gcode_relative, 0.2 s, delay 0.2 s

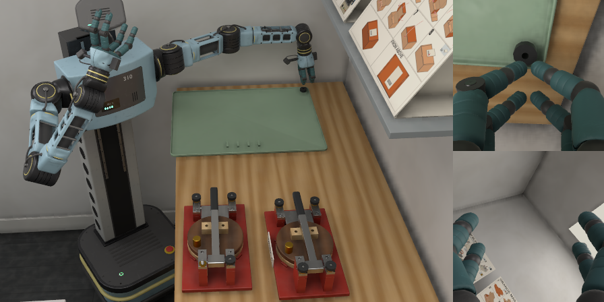R 349 -66 627, -25 61 75, 29 -70 66, 99, tips 19 -58 131, 19 58 131, -19 58 131, -19 -58 131. L 193 822 60, 8 15 -99, -89 46 0, 3, tips 19 10 131, 19 -9 131, -19 -10 131, -19 10 131. Base. Camera 1653 -601 1282, -64 44 -63, 57 82 0

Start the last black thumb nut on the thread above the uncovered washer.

T1 G91 G1 X-0.4 Y-0.3 Z0.1 A0.0 B0.0 C0.0 S99.5
T2 G91 G1 X-0.2 Y-0.3 Z-6.5
